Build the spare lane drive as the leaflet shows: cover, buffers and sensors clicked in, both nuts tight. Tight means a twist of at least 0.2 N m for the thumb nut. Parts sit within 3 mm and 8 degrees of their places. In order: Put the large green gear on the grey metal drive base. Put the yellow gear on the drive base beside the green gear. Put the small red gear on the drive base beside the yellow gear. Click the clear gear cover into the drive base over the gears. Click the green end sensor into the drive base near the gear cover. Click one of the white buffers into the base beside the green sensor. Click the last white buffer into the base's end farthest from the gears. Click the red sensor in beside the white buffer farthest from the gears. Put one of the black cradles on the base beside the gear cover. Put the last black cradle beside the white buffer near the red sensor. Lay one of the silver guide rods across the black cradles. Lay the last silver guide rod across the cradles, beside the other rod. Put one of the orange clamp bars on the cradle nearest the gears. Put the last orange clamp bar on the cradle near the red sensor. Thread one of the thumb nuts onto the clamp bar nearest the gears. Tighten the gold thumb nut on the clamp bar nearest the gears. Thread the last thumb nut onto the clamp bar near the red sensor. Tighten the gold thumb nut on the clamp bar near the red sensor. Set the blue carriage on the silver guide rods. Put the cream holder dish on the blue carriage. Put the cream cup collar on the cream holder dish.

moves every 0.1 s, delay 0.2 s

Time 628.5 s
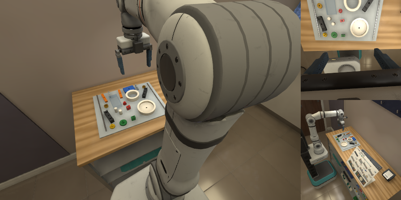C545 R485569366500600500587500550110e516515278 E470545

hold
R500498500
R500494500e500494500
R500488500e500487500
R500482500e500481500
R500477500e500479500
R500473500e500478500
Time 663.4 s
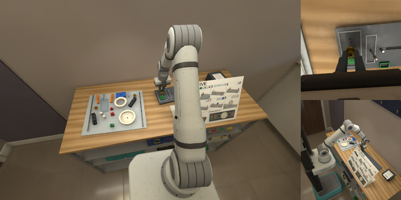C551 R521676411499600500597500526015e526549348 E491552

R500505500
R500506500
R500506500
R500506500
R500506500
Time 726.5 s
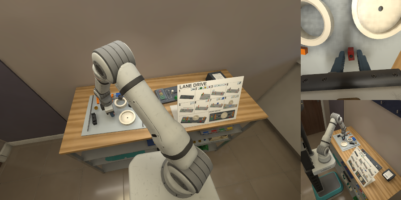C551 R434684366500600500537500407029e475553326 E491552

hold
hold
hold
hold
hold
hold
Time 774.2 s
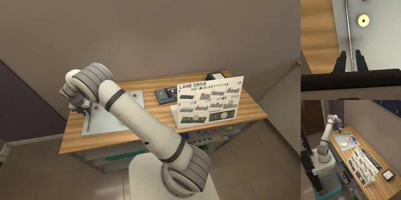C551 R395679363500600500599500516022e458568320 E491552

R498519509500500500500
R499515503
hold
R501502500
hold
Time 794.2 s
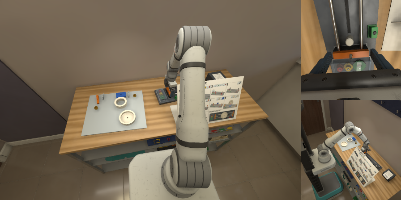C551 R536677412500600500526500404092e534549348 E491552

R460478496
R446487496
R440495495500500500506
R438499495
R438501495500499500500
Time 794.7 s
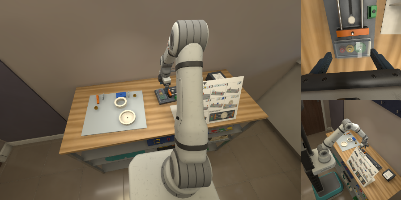C551 R518667410500600501526500404092e523544343 E491552

R438502495
R438501494
R438501494500499501500
R438501495
R438501495
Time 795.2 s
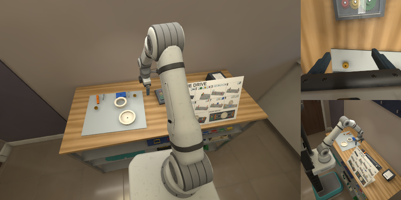C551 R486667407501600500527500404098e506547342 E491552

R438501495
R438501495500499500500
R438501495
R438501495500499501500
R438501495
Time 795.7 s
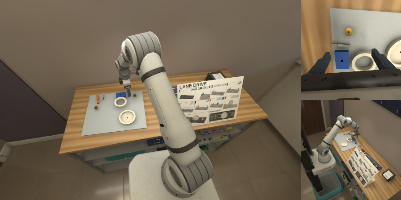C551 R453667405501600500529500404098e489555340 E491552

R438501494
R438502494500499500500
R439502495
R441503495
R449506496
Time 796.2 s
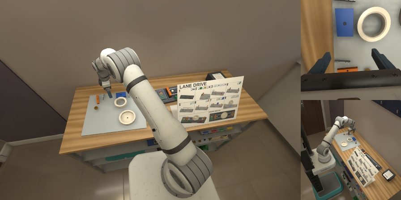C551 R420668402500600500530500405098e472570339 E491552

R459510496
R474513498501500501500
R486514499
R495509500
R498503500
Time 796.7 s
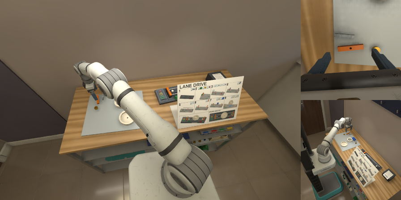C551 R399673400500600500530500405098e463588338 E491552

hold
hold
R501508499500499500500
R501518499
R501524499500499500500
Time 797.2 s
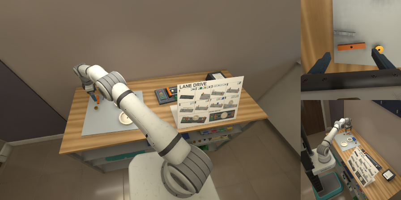C551 R398674400500600501530501405098e462589338 E491552

R500524500
R500519499
R500513499
R500506500
hold
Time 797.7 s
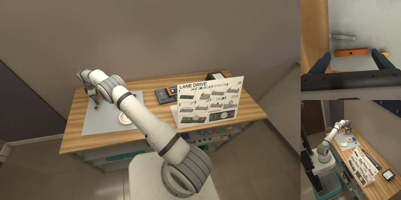C551 R398686399500600501531501405098e461595339 E491552

hold
R500500500500500500474
hold
hold
hold
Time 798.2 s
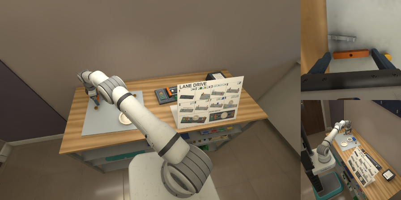C551 R398687400500600501531501405092e461595339 E491552

hold
hold
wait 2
R500487500
R501473500
R508458501
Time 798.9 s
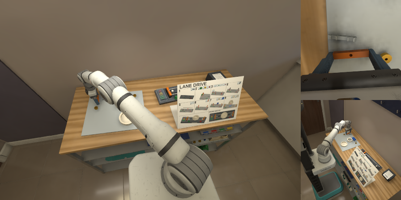C551 R399685400500600501531501405083e461594339 E491552

R519454502
R536461505
R551474508
R559487509
R561495509
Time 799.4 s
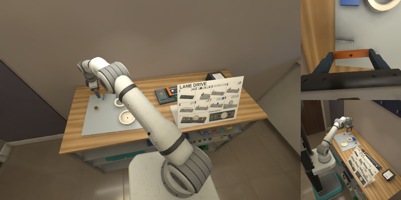C551 R412666402499600501531501405083e470572338 E491552

R562499508499501500500
R562499509
R563499509
R562500509
R562500509
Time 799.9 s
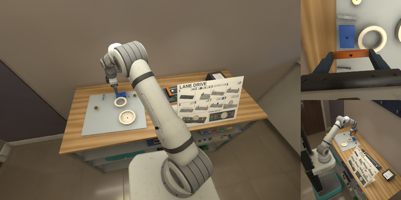C551 R444665407499600500530501405083e487557340 E491552

R562500509500501499500
R562499509
R562499509
R562499509
R562500509500501500500
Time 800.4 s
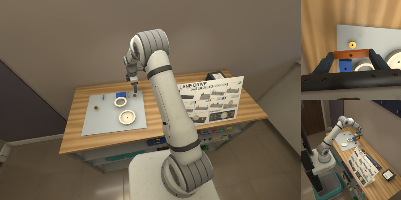C551 R477665412499600500530501404083e504550343 E491552

R562499509
R562499509
R562499509500501499500
R562500509
R562500509
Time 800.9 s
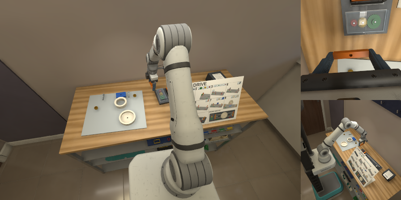C551 R509665417499600501528501404083e521547346 E491552

R562500509
R562500509
R561500509500501500500
R561500509
R562499509
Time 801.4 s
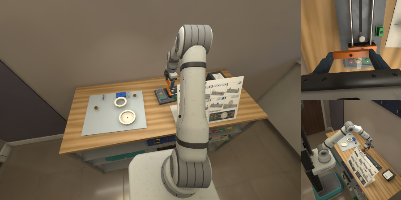C551 R542665422499600500528501404083e538550348 E491552

R562500509500501499500
R562500509
R562500509
R562499509
R561500509
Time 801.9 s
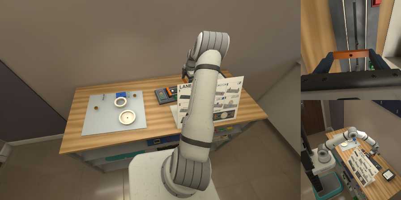C551 R574665427499600500526500404083e554557351 E491552

R559500509
R552501508
R543503506
R530505504
R520507503
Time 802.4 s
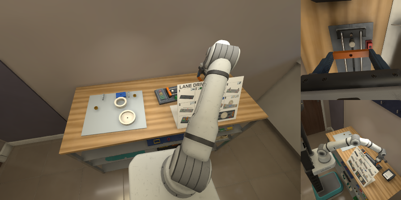C551 R603666431499600500526500404083e569569353 E491552

R510505502
hold
hold
hold
hold
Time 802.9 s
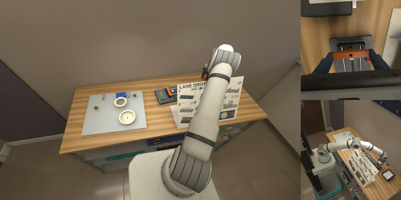C551 R608668432500600501526501404083e572573354 E491552

hold
R499501500500501500500
R499504500
R499506500
R500506499
R500505499
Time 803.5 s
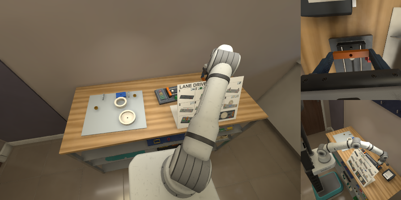C551 R608669432500600500526501403083e572574355 E491552

R500505500
R500506500
R500506500
R500506500
R500505500
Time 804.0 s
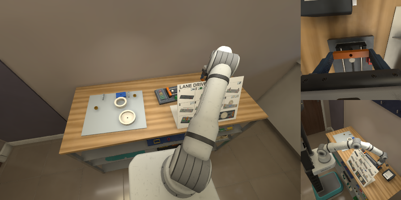C551 R608672432500600500526501403083e572575355 E491552

R500505500
R500505499
R500506499
R500506500
R500505500
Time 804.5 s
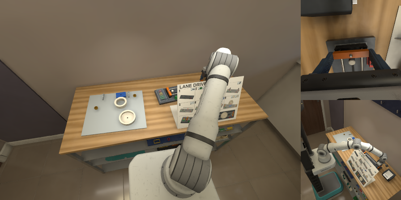C551 R608675432500600500526501403083e572577356 E491552

R500503500
hold
hold
R500501500499500500510
R500501500499500500509
